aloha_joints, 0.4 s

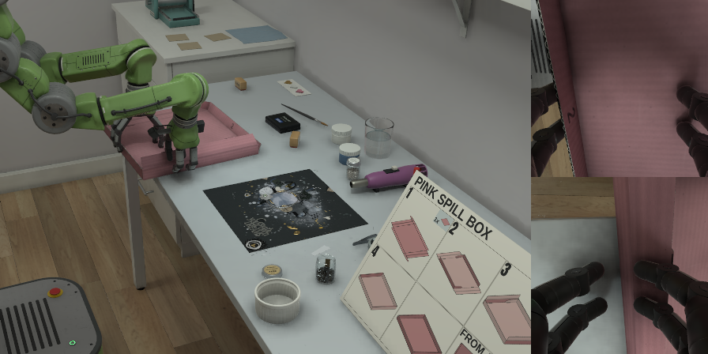R joints 12 -4 30 74 155 131 36, 471 -183 793, 0 38 -93, 0 93 38, 25, tips 18 -20 147, 18 20 146, -18 21 147, -18 -20 146. L joints -28 1 20 80 133 134 -22, 413 10 771, -9 0 -100, 100 -1 -9, 96, tips 18 57 147, 18 -55 147, -18 -53 147, -18 63 146. Torso joints 724. Base. Camera -48 -1785 1651, 38 79 -48, 90 -43 1
[-0.482, 0.012, 0.356, 1.393, 2.322, 2.334, -0.380, 0.76, 0.018, 0.057, 0.147, 0.018, -0.055, 0.147, -0.018, -0.053, 0.147, -0.018, 0.063, 0.146, 0.201, -0.074, 0.532, 1.288, 2.703, 2.283, 0.622, 0.20, 0.018, -0.020, 0.147, 0.018, 0.020, 0.146, -0.018, 0.021, 0.147, -0.018, -0.020, 0.146, 0.724, 0.000, 0.000, 0.000]

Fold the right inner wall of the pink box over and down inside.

[-0.468, 0.041, 0.340, 1.341, 2.334, 2.347, -0.402, 0.89, 0.018, 0.066, 0.146, 0.018, -0.066, 0.146, -0.018, -0.066, 0.147, -0.018, 0.066, 0.146, 0.196, -0.073, 0.524, 1.289, 2.710, 2.267, 0.638, 0.27, 0.018, -0.020, 0.146, 0.018, 0.030, 0.149, -0.018, 0.020, 0.146, -0.018, -0.020, 0.146, 0.723, 0.000, 0.000, 0.000]
